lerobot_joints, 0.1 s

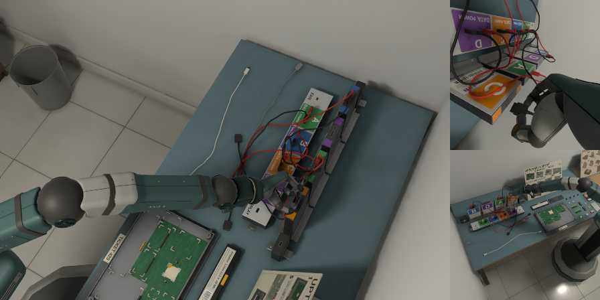R joints 49 64 60 -4 -73, 582 -640 182, -3 -84 -55, 100 2 -9, 9, tips 18 29 107, 18 63 109, 6 45 63. Torso joints 683. Base. Camera 120 -762 1431, 37 26 -89, 45 -89 -7
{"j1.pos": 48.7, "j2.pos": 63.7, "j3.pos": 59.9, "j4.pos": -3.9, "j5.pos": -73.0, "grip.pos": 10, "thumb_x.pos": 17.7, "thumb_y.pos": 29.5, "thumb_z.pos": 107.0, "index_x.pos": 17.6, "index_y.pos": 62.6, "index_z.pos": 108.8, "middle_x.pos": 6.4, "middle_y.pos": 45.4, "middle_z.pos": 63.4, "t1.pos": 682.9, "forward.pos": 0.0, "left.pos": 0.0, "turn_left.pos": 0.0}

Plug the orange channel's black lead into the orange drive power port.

{"j1.pos": 48.8, "j2.pos": 63.4, "j3.pos": 60.3, "j4.pos": -4.0, "j5.pos": -73.0, "grip.pos": 0, "thumb_x.pos": 17.7, "thumb_y.pos": 34.0, "thumb_z.pos": 104.9, "index_x.pos": 18.6, "index_y.pos": 56.4, "index_z.pos": 105.8, "middle_x.pos": 6.4, "middle_y.pos": 45.3, "middle_z.pos": 63.5, "t1.pos": 682.9, "forward.pos": -0.2, "left.pos": 0.0, "turn_left.pos": 0.0}
